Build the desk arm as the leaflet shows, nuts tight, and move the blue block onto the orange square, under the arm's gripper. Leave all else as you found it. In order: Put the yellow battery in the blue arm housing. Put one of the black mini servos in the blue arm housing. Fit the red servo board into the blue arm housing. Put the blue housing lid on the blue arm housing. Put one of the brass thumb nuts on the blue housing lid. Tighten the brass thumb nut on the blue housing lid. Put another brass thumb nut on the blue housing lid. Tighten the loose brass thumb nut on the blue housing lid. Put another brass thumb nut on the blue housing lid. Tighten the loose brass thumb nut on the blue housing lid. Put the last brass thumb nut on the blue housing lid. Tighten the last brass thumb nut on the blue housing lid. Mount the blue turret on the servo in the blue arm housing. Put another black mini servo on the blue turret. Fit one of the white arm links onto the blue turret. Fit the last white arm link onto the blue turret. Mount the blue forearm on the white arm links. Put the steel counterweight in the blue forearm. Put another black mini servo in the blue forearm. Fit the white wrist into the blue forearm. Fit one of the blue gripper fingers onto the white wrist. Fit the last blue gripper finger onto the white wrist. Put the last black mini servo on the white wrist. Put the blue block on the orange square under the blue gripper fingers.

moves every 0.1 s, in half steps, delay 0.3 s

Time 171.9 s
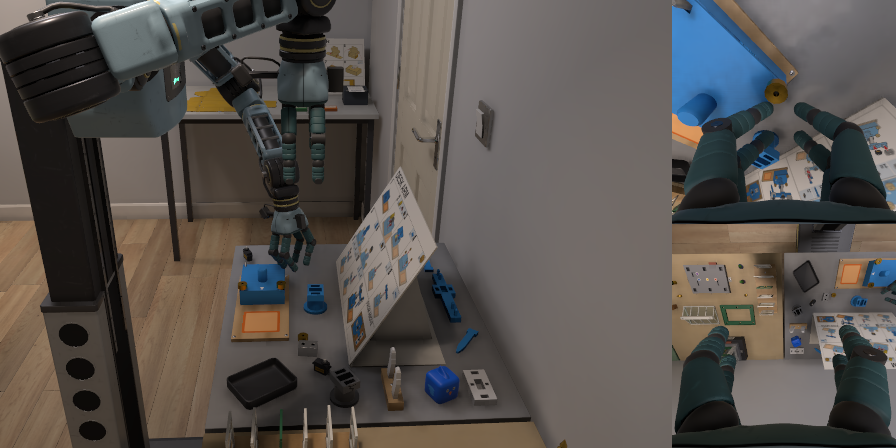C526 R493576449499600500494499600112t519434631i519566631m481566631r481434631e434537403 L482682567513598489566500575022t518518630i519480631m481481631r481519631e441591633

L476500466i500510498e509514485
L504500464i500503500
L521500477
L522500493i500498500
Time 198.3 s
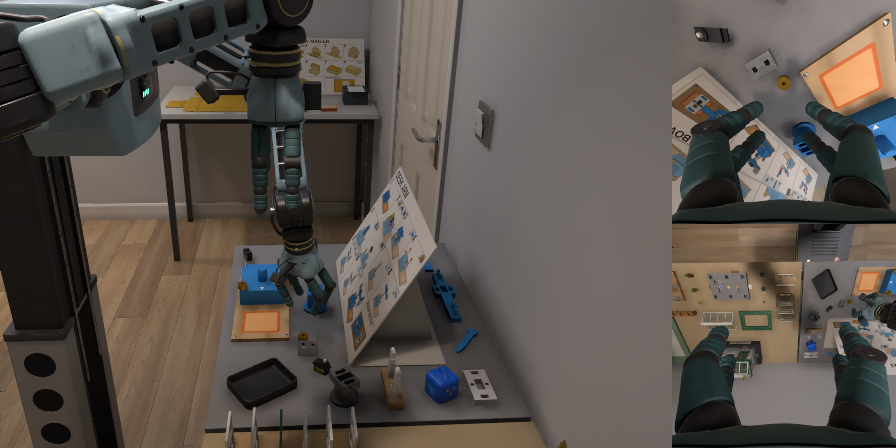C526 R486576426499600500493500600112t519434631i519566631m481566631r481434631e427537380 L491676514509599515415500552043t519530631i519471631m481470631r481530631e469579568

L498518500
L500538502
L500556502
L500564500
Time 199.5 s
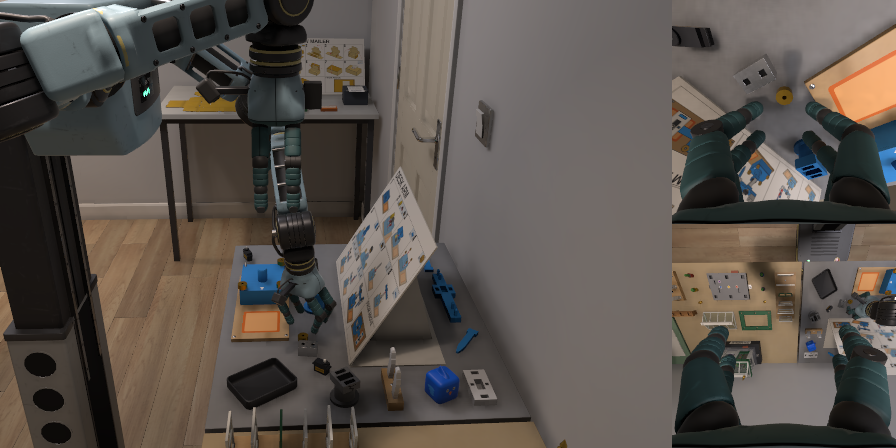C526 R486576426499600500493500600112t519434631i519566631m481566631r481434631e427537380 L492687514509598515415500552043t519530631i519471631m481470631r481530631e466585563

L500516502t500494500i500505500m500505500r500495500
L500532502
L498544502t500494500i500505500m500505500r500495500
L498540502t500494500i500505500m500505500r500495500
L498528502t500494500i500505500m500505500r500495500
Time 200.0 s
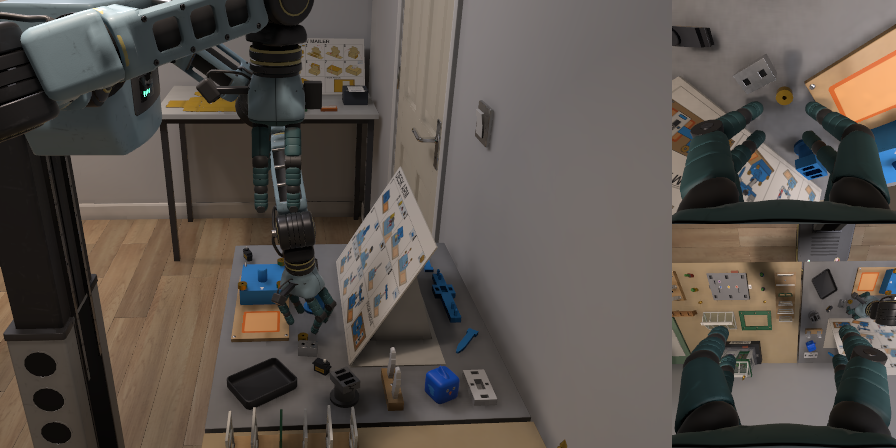C526 R486576426499600500493500600112t519434631i519566631m481566631r481434631e427537380 L492687514509598515415500552041t519529631i519471631m481471631r481529631e466586562

Lt500494500i500505500m500505500r500495500
Lt500494500i500505500m500505500r500495500
Lt500494500i500505500m500505500r500495500
Lt500494499i500505500m500505500r500495500
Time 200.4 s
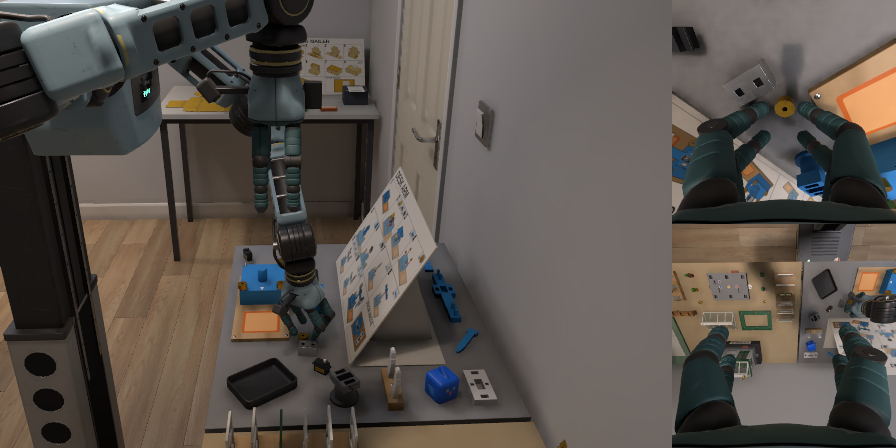C526 R486576426499600500493500600112t519434631i519566631m481566631r481434631e427537380 L492694514509599515415500552025t519520631i519478631m481478631r481522631e463589558

Lt500499499i500500499m500505500r500495500
Li500500499m500505500r500495500
Lm500505500r500495500
Lm500505500r500495500
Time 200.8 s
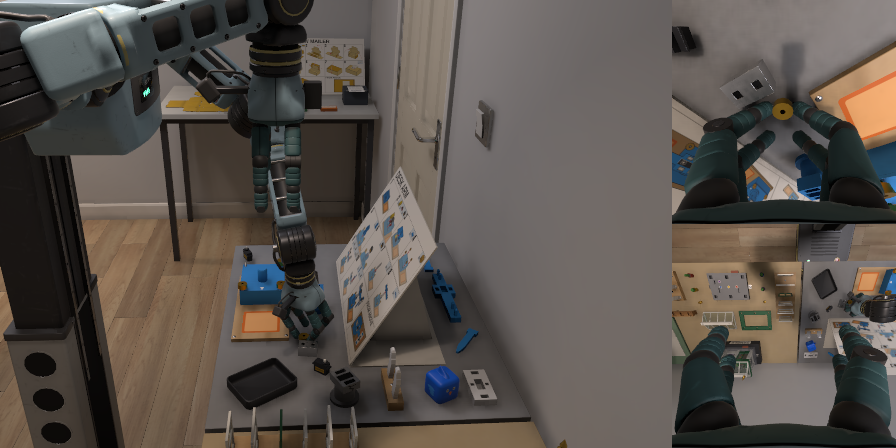C526 R486576426499600500493500600112t519434631i519566631m481566631r481434631e427537380 L492694514509599515415500553017t519515632i519481632m481484631r481517631e462590558

Li500500501m500505500r500495500
Lm500505500r500495500
Lm500505500r500495500
Li500500499m500505500r500495500
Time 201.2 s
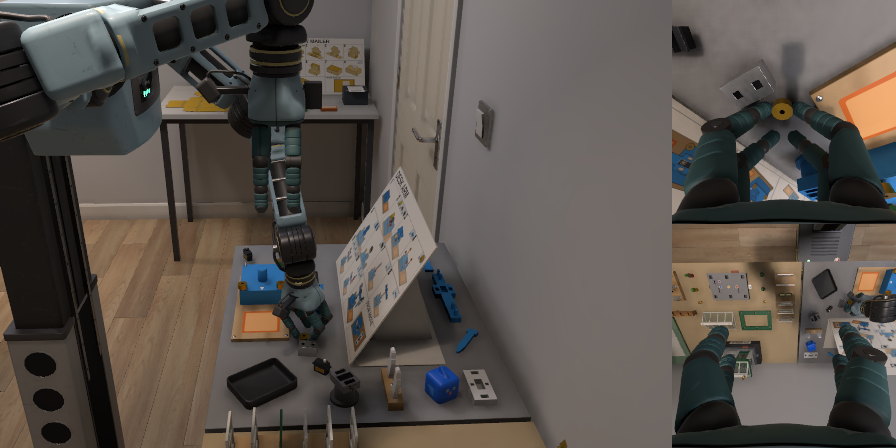C526 R486576426499600500493500600112t519434631i519566631m481566631r481434631e427537380 L492694514509598515415500552019t519516631i519480631m481489631r481512631e462590558

Lt500495499i500509497m500507497r500494497
Lt500490496i500517493m500514492r500487492
Lt500487494i500523491m500519488r500481488
Li500521491
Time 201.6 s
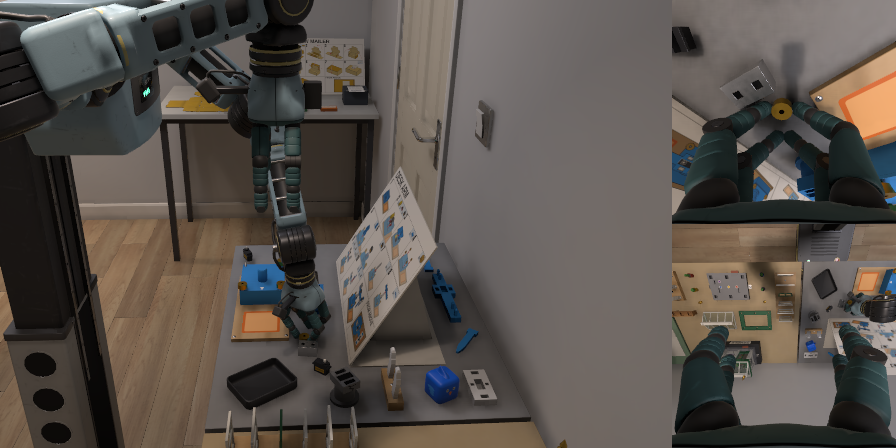C526 R486576426499600500493500600112t519434631i519566631m481566631r481434631e427537380 L492694514509598515415500552019t519515631i519480631m481493632r481507632e462590558

Lt500487495
Lr500482490
Lt500488495
hold
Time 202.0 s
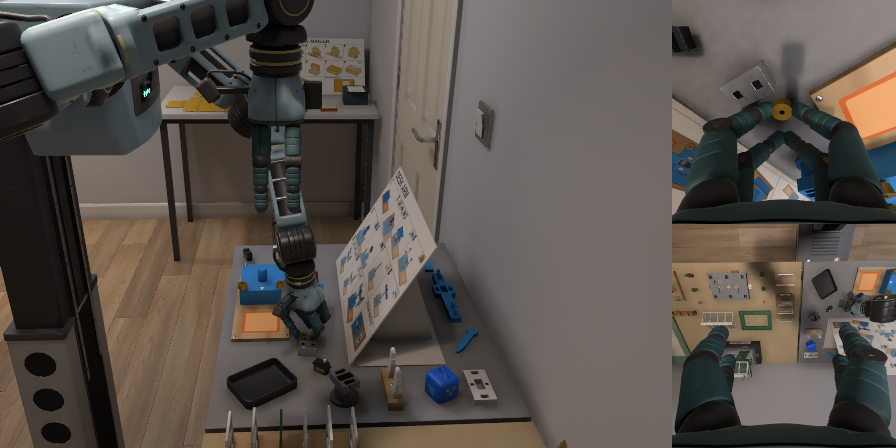C526 R486576426499600500493500600112t519434631i519566631m481566631r481434631e427537380 L492694514509598515415500552014t519513630i519482630m481495630r481506630e462590558

hold
L494462506500486500500
L487428517500470500500
L463406546500442498500
L439410580500416498500
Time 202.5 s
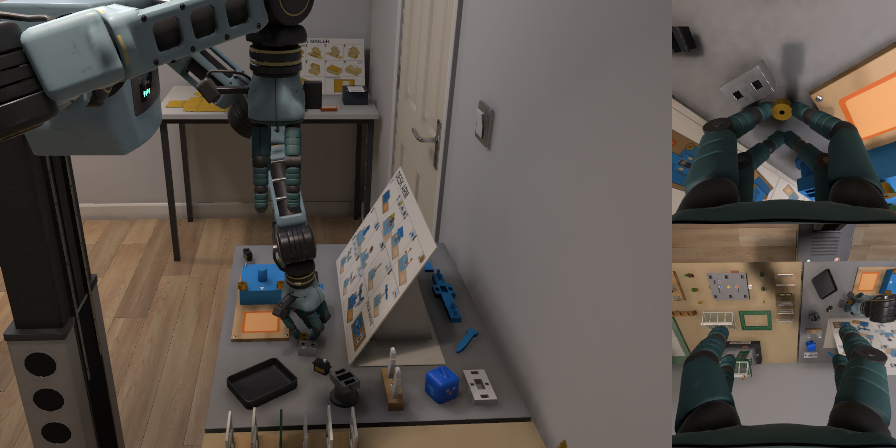C526 R486576426499600500493500600112t519434631i519566631m481566631r481434631e427537380 L492693514509599515414500552014t519513630i519482630m481495630r481506630e463589559

L417426607500398498500
L404442624500388500500
L395452630500384500500
L395456632502382500500
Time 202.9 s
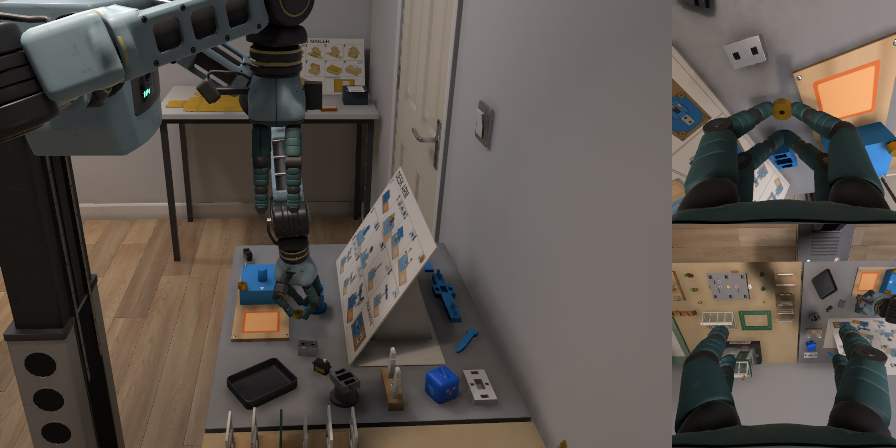C526 R486576426499600501493499600112t519434631i519566631m481566631r481434631e427537380 L485680523505599517402502517014t519513630i519482630m481495630r481506630e467582575

L393458631502382500500
L393462633502382500500
L393470633502382500500
L395486630502384500500
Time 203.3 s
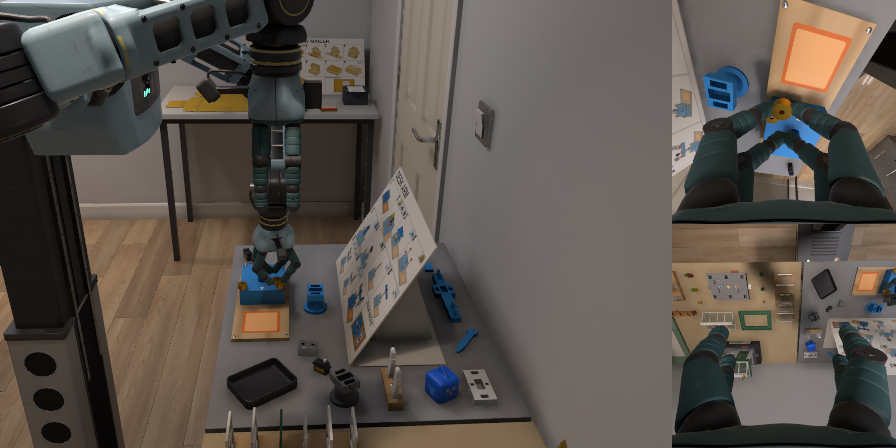C526 R486576426499600501493499600112t519434631i519566631m481566631r481434631e427538380 L469673542495599516410502457014t519513630i519482630m481495630r481506630e460579598

L413524611502390500500
L432558584504400502500
L459560551504430502500
L478540525502460502500
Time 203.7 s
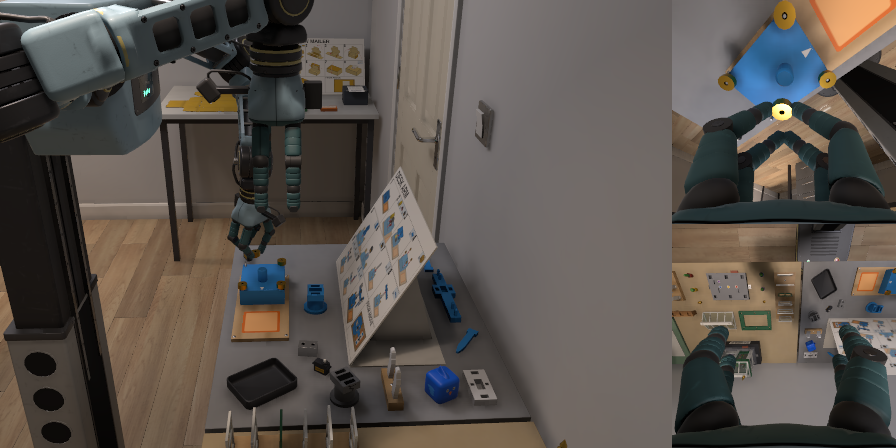C526 R486576426499600501493499600112t519434631i519566631m481566631r481434631e427537380 L455670560488599511445503417014t519513630i519482630m481495630r481506630e447575614

L491516509
hold
L498500502
hold
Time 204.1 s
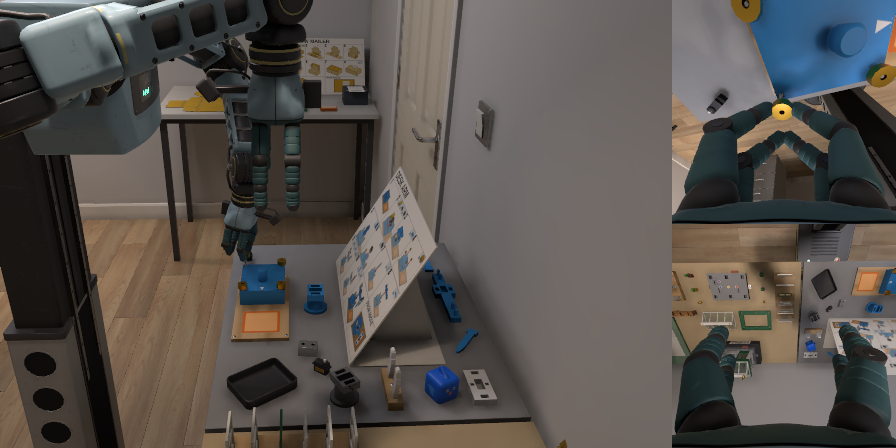C526 R486576426499600500493500600112t519434631i519566631m481566631r481434631e427537380 L448678568483598507479503402014t519513630i519482630m481495630r481506630e437576620

hold
hold
hold
L500500500
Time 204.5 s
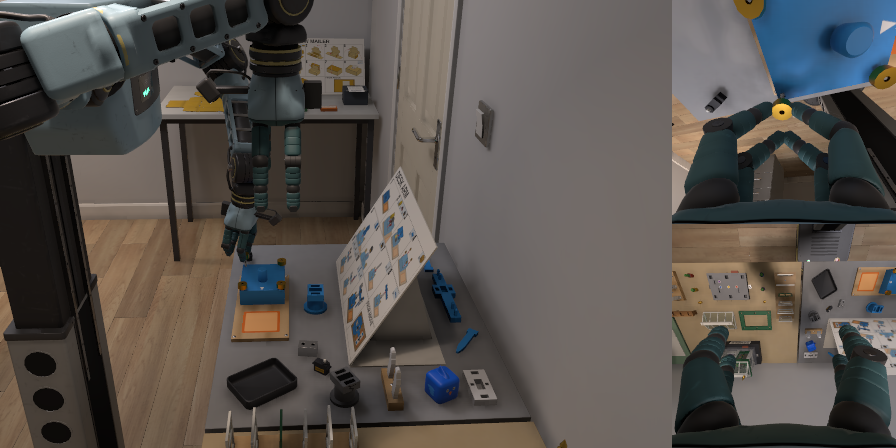C526 R486576426499600500493500600112t519434631i519566631m481566631r481434631e427537380 L448678568484598507480503402014t519513630i519482630m481495630r481506630e437576621

L502504500
L502508500
L500512500
L500514500
L498514500
L498514500
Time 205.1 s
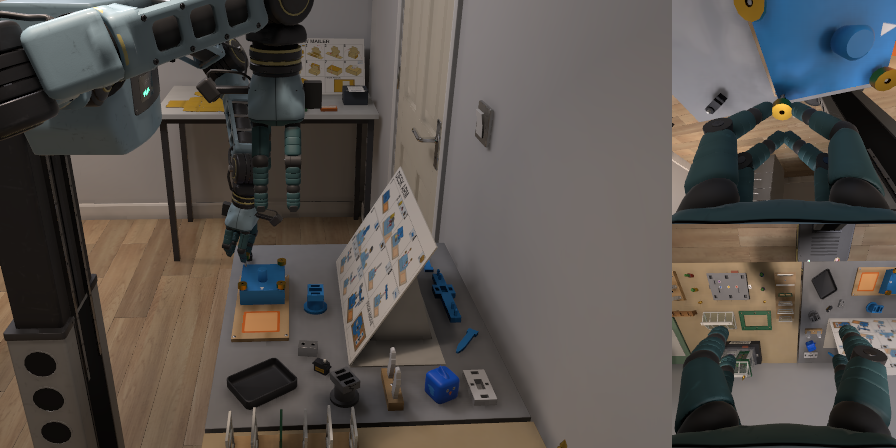C526 R486576426499600500493500600112t519434631i519566631m481566631r481434631e427537380 L449679568483598507480503402014t519513630i519482630m481495630r481506630e437576620

L498514500
L498508500500500498500
hold
hold
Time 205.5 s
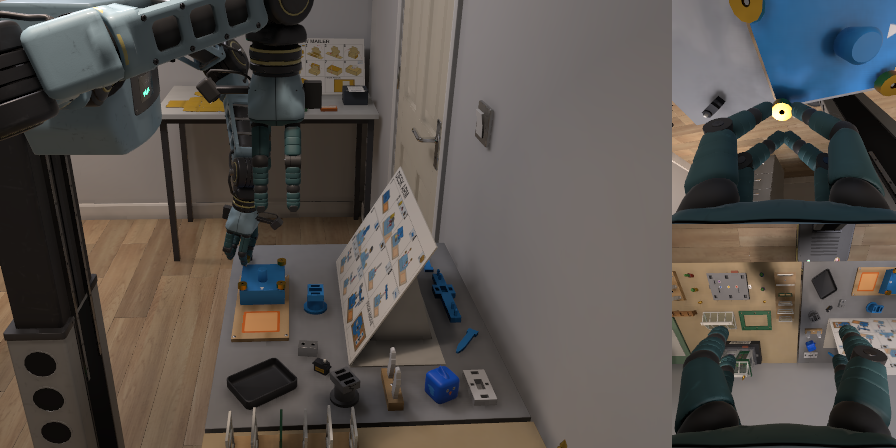C526 R486576426499600500493500600112t519434631i519566631m481566631r481434631e427537380 L449681568483598507480503402014t519513630i519482630m481495630r481506630e438578619

hold
Lt500490496i500518493m500515492r500484492
L500500500t500496499i500508498m500507497r500493497
Lt500501500i500499500m500499500r500501500
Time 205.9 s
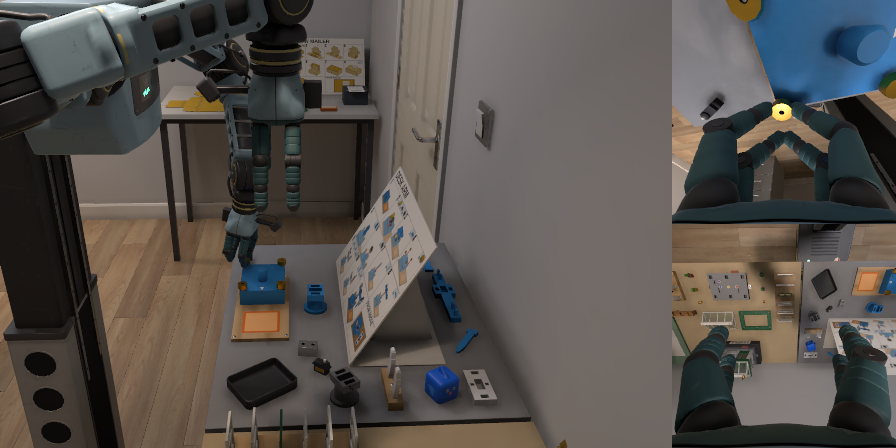C526 R486576426499600500493500600112t519434631i519566631m481566631r481434631e427537380 L448682568484598507480504402014t519513630i519482631m481495630r481506630e438578619

Lt500503500i500497500m500497500r500503500
Lt500505500i500496500m500496500r500505500
L498500500i500496500m500496500
Lt500501500i500498500m500496500r500504500
Lt500501500i500501499m500491500r500508500
Li500504500m500491501r500508501
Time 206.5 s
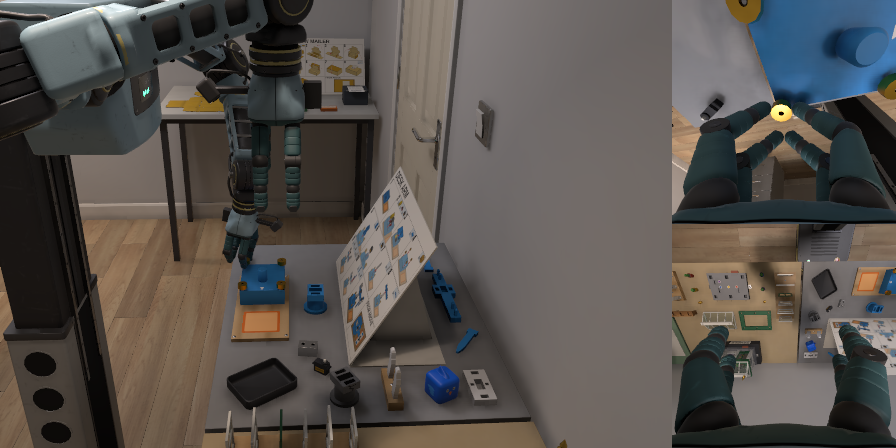C526 R486576426499600500493500600112t519434631i519566631m481566631r481434631e427537380 L449682568484599507480504402022t519517630i519478631m481492630r481509630e438578619

Lt500501501
hold
Lm500498500
hold
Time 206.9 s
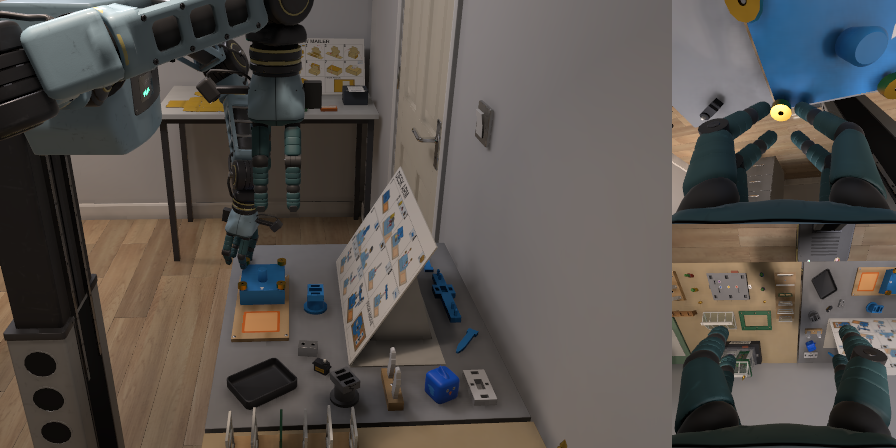C526 R486576426499600500493500600112t519434631i519566631m481566631r481434631e427537380 L449682568484599507480504402023t519519630i519479631m481482631r481518631e438578619

hold
L520498503496500502500i500502500
L536498508494500502500
L531498522494498502500
L504498534496494502500i500500499
L468500534498492500500i500499500
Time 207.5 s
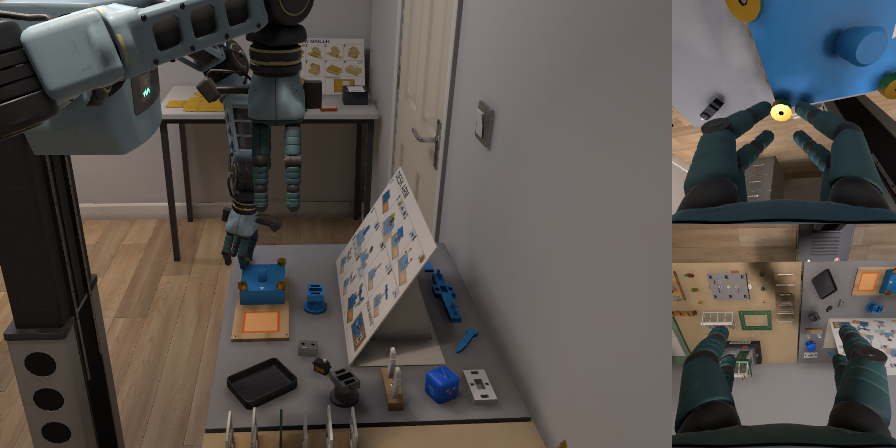C526 R486576426499600500493500600112t519434631i519566631m481566631r481434631e427537380 L450682568484599506480503402022t519519631i519480631m481481631r481519631e438578619

L440500522498492500500r500501500
L434500498500492500500
L438502474502492502500
L471500456500492500500t499491498
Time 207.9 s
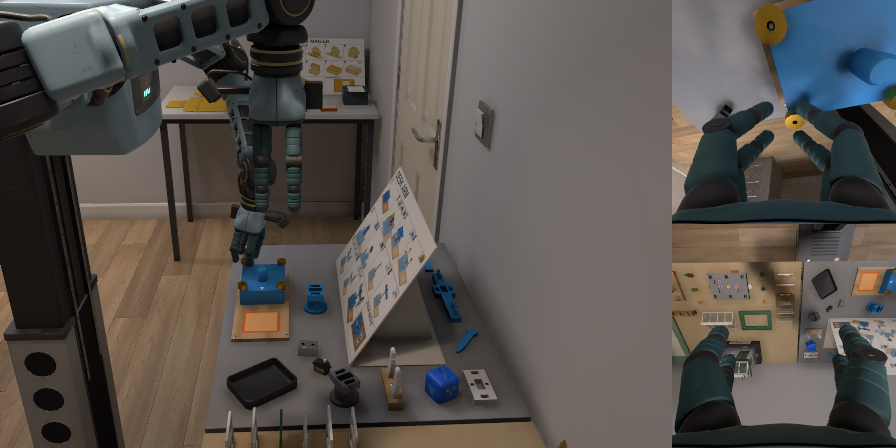C526 R486576426499600500494500600112t519434631i519566631m481566631r481434631e427537380 L452681572484599503483500402026t520523632i519481631m481481631r481519631e435575622

L503500448500492500500
L539500456500490500500t500499500
L560500472500490500500t500501500
L564498502498492500500
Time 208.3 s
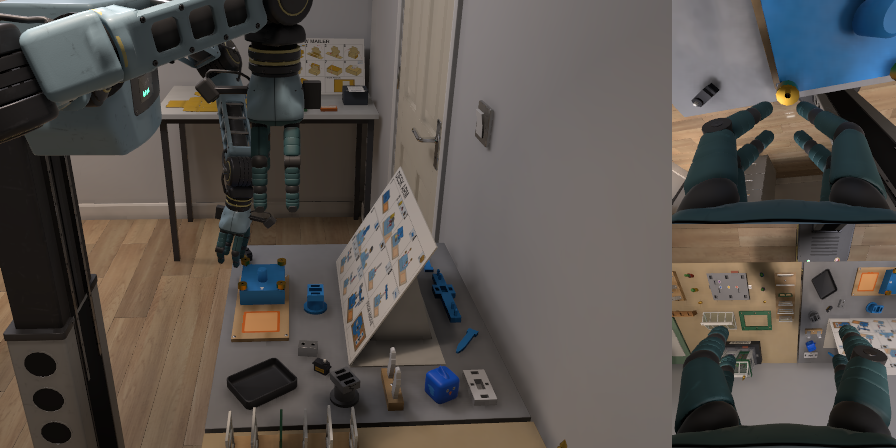C526 R486576426500600500493500600112t519434631i519566631m481566631r481434631e427537380 L444682569483599503486500401023t519520631i519480631m481481631r481520631e433577622

L548500529498494500500i500511498
L517498547500492500500i500513497
L487498553500492498500i500505499
L453500541500492498500i500501500
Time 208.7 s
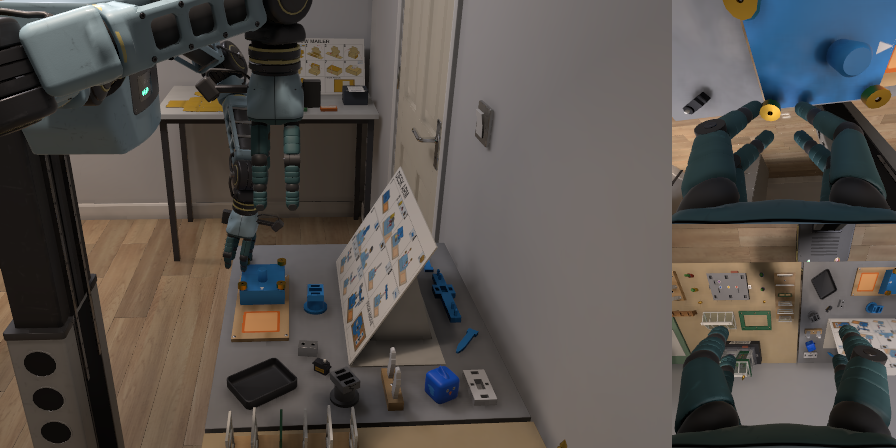C526 R486576427499600500493500600112t519434631i519566631m481566631r481434631e427537380 L451682565483598502492500400029t519519631i519474632m481481631r481520631e438579619

L434500522500492500500
L435502490500492502500i500499500
L448502467502492502500t499492499i500499500e503512492
L481502451500492500500t499490498
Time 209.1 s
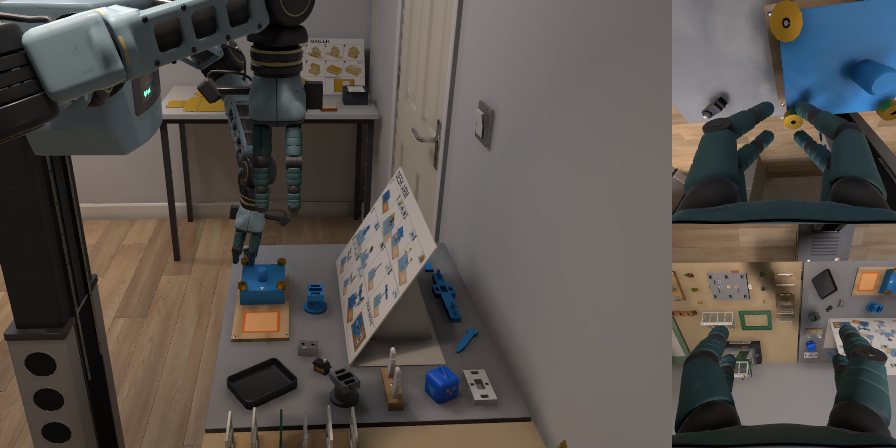C526 R486576426499600500494500600112t519434631i519566631m481566631r481434631e427537380 L452682571483599501496500400023t519521631i519482631m481481631r481520631e434576622

L513500449500490500500t499497499
L544500463500490500500
L563500482500490500500t500502500
L561498512500492498500
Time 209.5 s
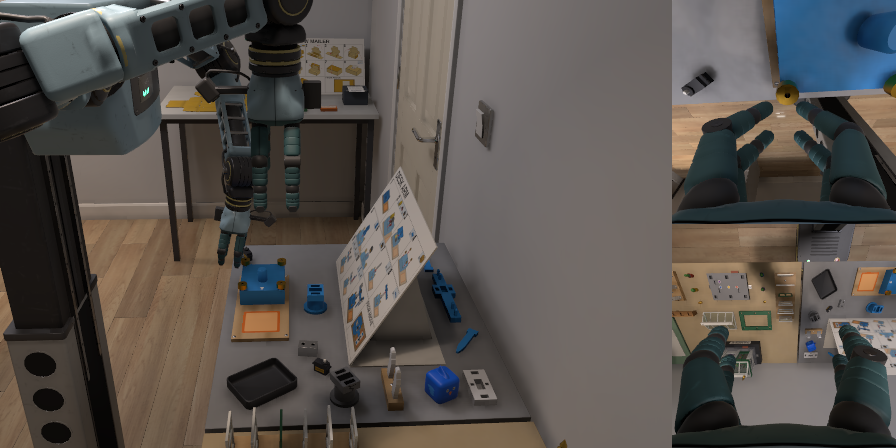C526 R486576426500600500493500600112t519434631i519566631m481566631r481434631e428537380 L444682567483599500501500400021t519518631i519481631m481481631r481520631e434578621

L544498535498494498500i500511498
L509498549498494500500i500513498
L481498551500492500500i500505499
L450500533500492500500i500501500
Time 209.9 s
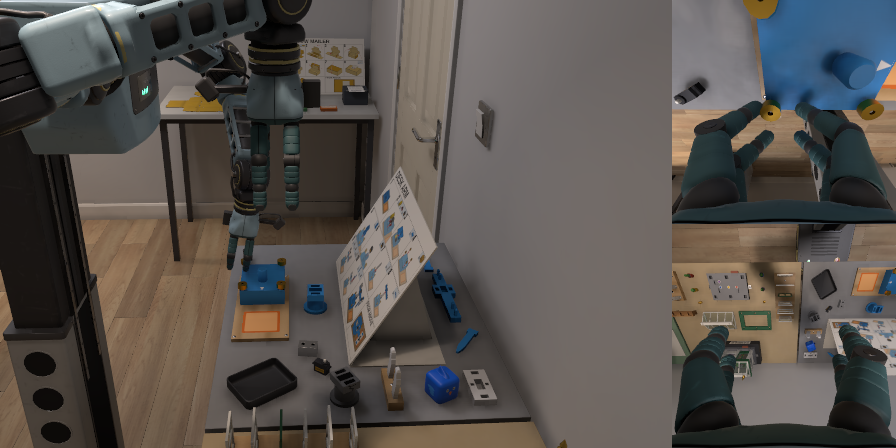C526 R486576427500600500493500600112t519434631i519566631m481566631r481434631e427537380 L452682565483598499506500400029t518520631i519474632m481481631r481520631e437579619

L433500512500492500500i500499500
L437500480500492500500t500498500
L453502459500492502500t499492499i500499500
L489502449500490500500t499490499
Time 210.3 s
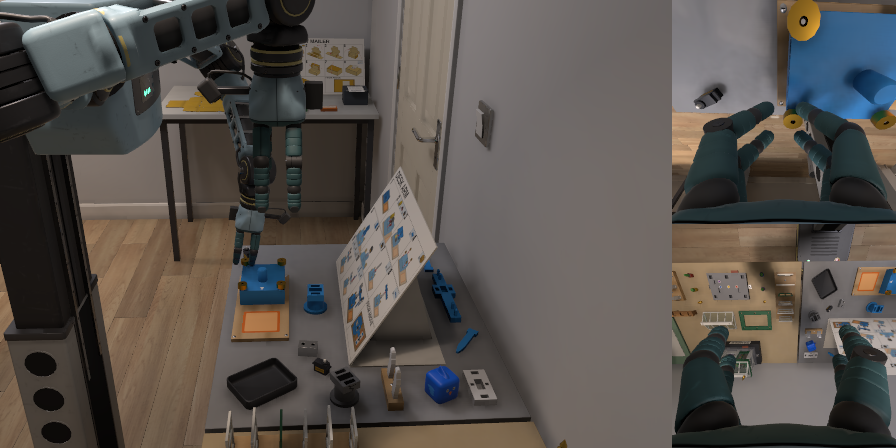C526 R486576426499600500494500600112t519434631i519566631m481566631r481434631e427537380 L450682571483599498510500401025t519524631i519482631m481481631r481520631e432576623

L521500451500490500500t500496500
L550500469500490500500t499500500
L565498492500492500500t500502500
L559498522500492498500
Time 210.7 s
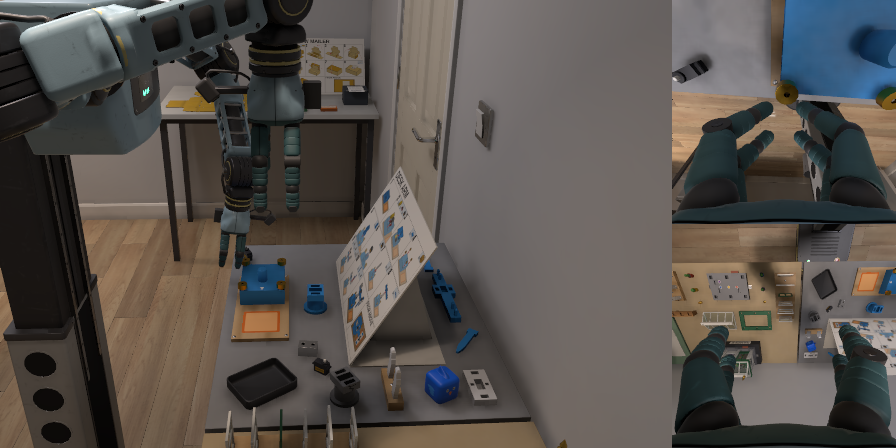C526 R486576426500600500493500600112t519434631i519566631m481566631r481434631e427537380 L444682566483599497515500401021t518518631i519481631m481481631r481520631e433579621

L539500543498494498500i500511498
L503500550500492500500i500513498
L473500546500492500500i500505499
L444498526500492500500i500501500e473482522
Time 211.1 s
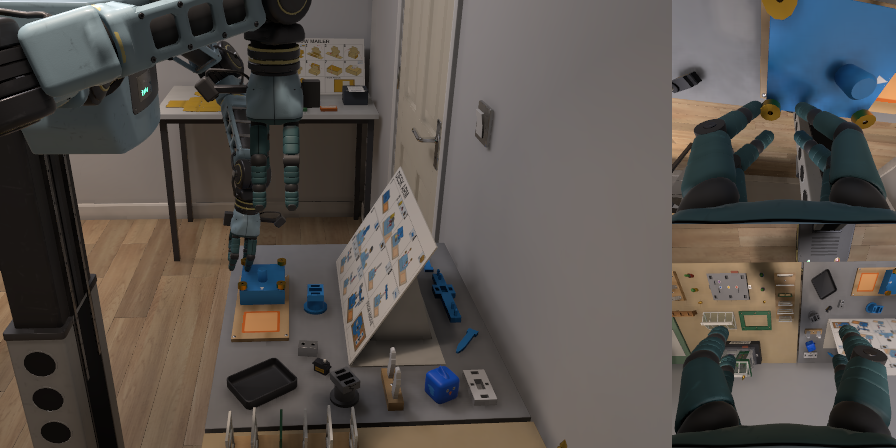C526 R486576427500600500493500600112t519434631i519566631m481566631r481434631e427537380 L452682565483598497520500402029t518519631i519474632m481481631r481520631e435579620

L432500502500492500500i500499500
L440500472500492500500
L459502453500492502500t499492499i500499500
L497500448500490500500t499490498
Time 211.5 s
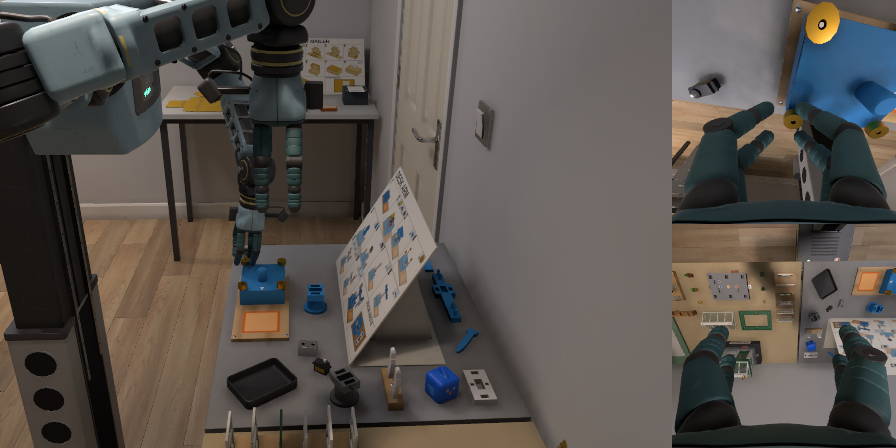C526 R486576426499600500494500600112t519434631i519566631m481566631r481434631e427537380 L450682571484599496524500403026t519524632i519482631m481481631r481520631e431576623

L527500454500492500500t500497499
L554500477500492500500
L564500502500492500500t500502500
L556498530500492498500
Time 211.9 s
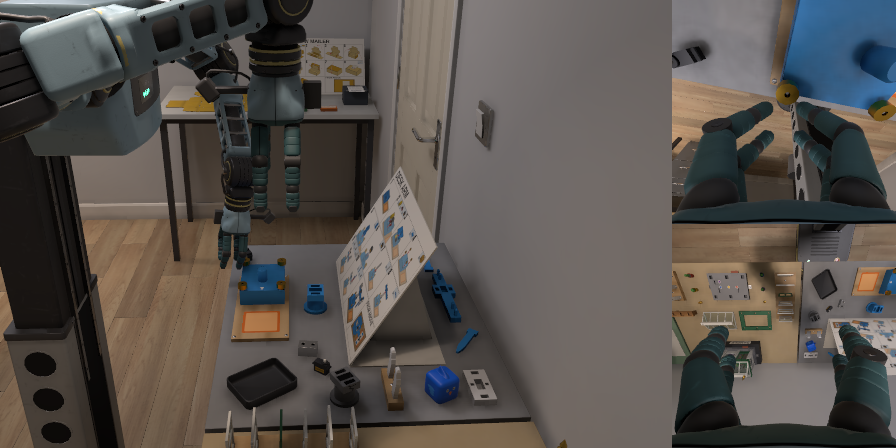C526 R486576426500600500493500600112t519434631i519566631m481566631r481434631e427537380 L444682564484599495529500404021t518518631i519481631m481481631r481520631e432579621

L535498546498492498500i500511498
L497500552500492500500i500513498
L467500544500492500500i500505499
L441500518500492500500i500501500
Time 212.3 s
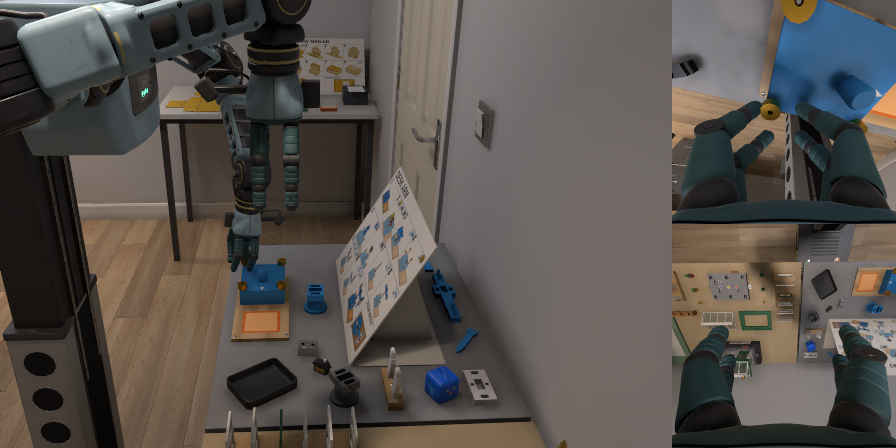C526 R486576427500600500493500600112t519434631i519566631m481566631r481434631e427537380 L453682565484599495533500406029t518520631i519474632m481481631r481520631e434579620

L432498494500492500500i500499500
L444500464500492500500t500498500
L467502450500492502500t499492499
L505500448500492500500t499490499
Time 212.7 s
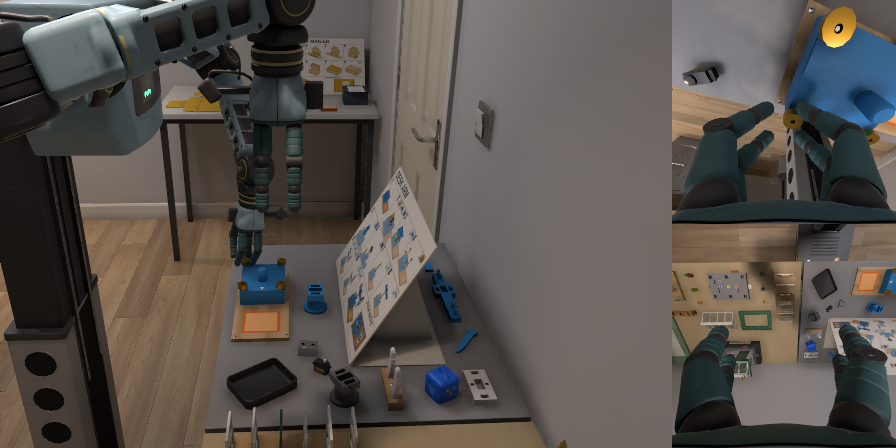C526 R486576426499600500494500600112t519434631i519566631m481566631r481434631e427537380 L450682570485599494538500407026t519524632i519482631m481481631r481520631e430576624

L535500458500490500500t500497499e536518474
L557500484500490500500
L563500510500490500500t500502500
L552498537500492498500
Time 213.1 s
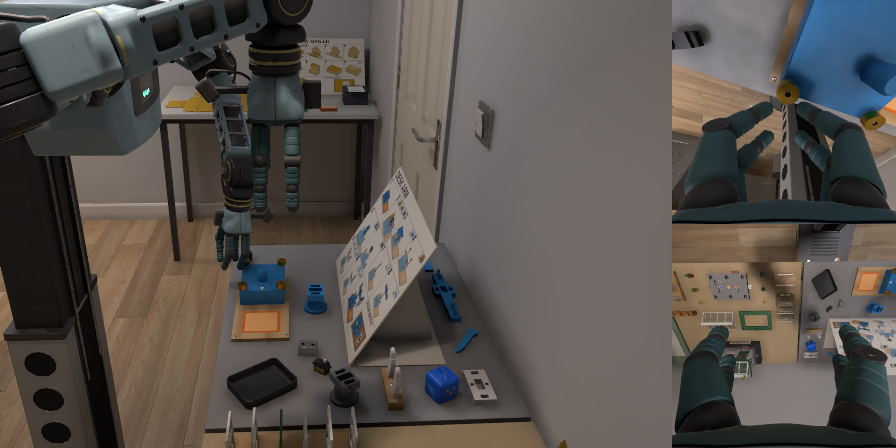C526 R486576426500600500493500600112t519434631i519566631m481566631r481434631e427537380 L445682563484599493542500409021t518518631i519481631m481481631r481520631e431580621

L529498550498494498500i500511498
L507498545i500513498
Li500505499
Li500501500
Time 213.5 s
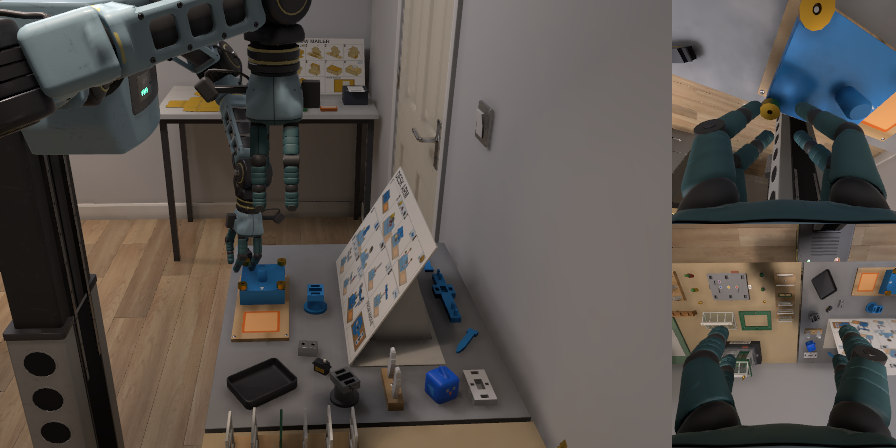C526 R486576426500600500493500600112t519434631i519566631m481566631r481434631e427537380 L453682565484598492547501412029t518519631i519474632m481481631r481520631e433578621

L494500504
Li500499500
hold
L496500502500498500500
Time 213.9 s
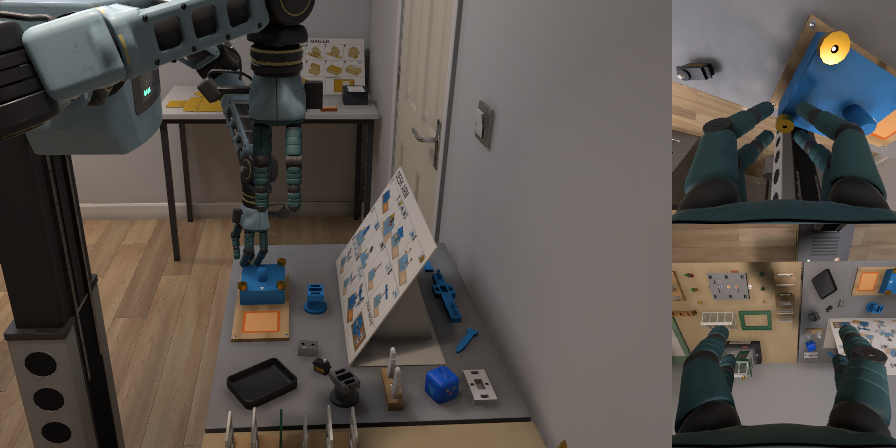C526 R486576426499600500494500600112t519434631i519566631m481566631r481434631e427537380 L453682569485598492548500412022t518520631i519482631m481481631r481520631e432577622

L482500507500496500500
L463500512500494500500
L444500498500492500500
L437500480500492500500
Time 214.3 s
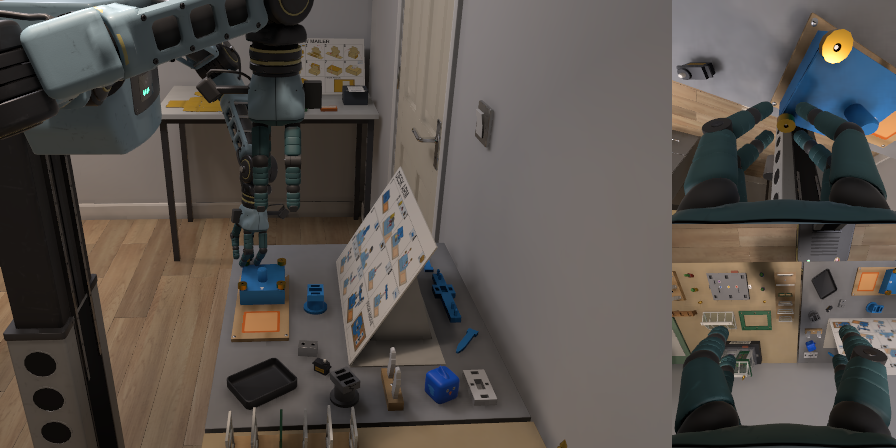C526 R486576426499600500493500600112t519434631i519566631m481566631r481434631e427537380 L453682569485598492548500412022t518520631i519481631m481481631r481520631e431577623

L451500457500492500500
L473502444500492502500t499492499
L511500449500492500500t499490498
L538500464500492500500t500496499
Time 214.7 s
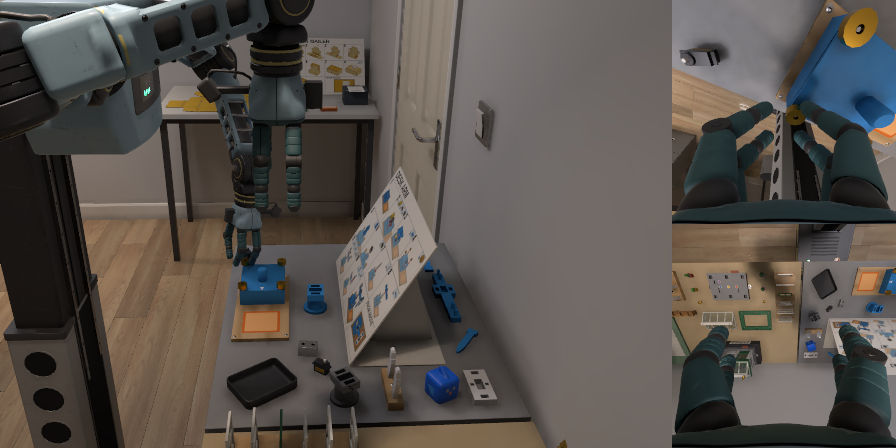C526 R487576426499600500494500600112t519434631i519566631m481566631r481434631e427537380 L447682568486599491551500414030t519527632i519481631m481481631r481520631e428577624

L559500494500490500500t501500500
L563500520500490500500t500502501
L547498545500492498500
L518498555498492498500t500501500i500511498
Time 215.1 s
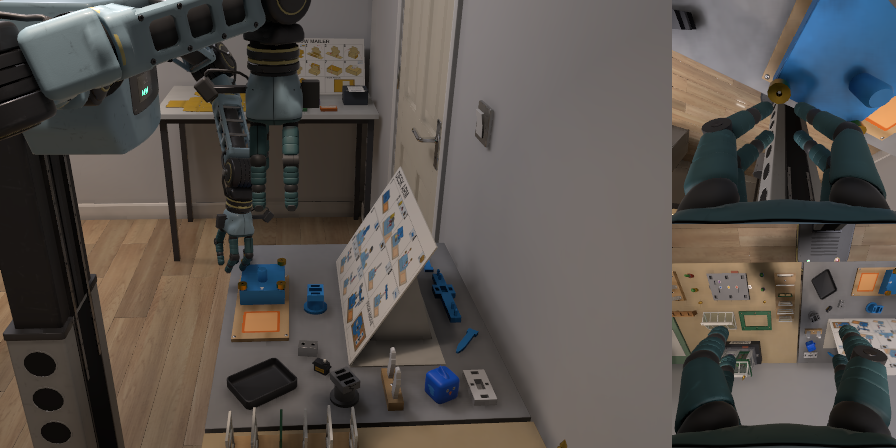C526 R486576426500600500493500600112t519434631i519566631m481566631r481434631e427537380 L447682561486599491555500417021t518518631i519480631m481481631r481520631e431580620

L483500547i500513498
L456500533500492500500i500505499
L440500502500492500500i500501500
L437498476500490500500i500499500
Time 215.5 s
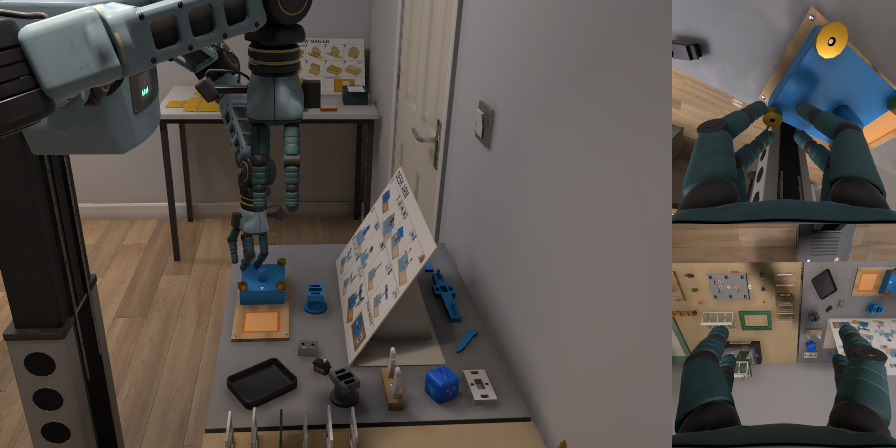C526 R486576426499600500493500600112t519434631i519566631m481566631r481434631e427537380 L454682567486598490559500420025t519520631i519479631m481481631r481520631e430577623

L457500451500492500500e505516490
L482500443502492502500t499492499
L517500451500492500500t499491498
L544500469500492500500t499496499
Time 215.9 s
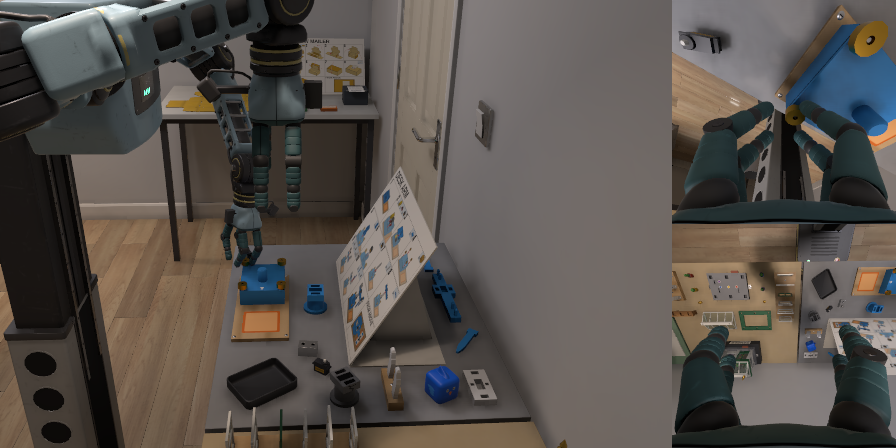C526 R486576426499600500494500600112t519434631i519566631m481566631r481434631e427537380 L447682568487599489563499422030t520527632i519481631m481481631r481520631e427577624

L560500500500490500500t499500500
L558500528500492500500
L539498553500492498500
L512500559498492498500i500511498
